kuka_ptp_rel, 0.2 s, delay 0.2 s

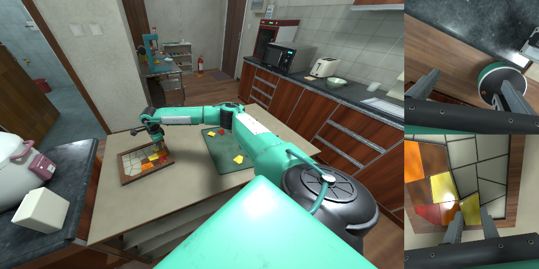R joints 76 30 -85 79 -102 86 -40, 678 -172 863, 0 0 -100, 100 -3 0, 30. L joints 102 78 -92 109 95 -98 31, 498 465 1057, 0 0 -100, 0 -100 0, 110. Torso joints 631. Base. Head -37 42. Camera 122 -49 1429, 59 -45 -67, -61 -79 0

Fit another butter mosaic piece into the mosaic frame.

R: PTP_REL {A1 -0.04, A2 0.02, A3 -0.01, A4 -0.11, A5 -0.01, A6 -0.06, A7 -0.12}
R: GRIP(20.4)
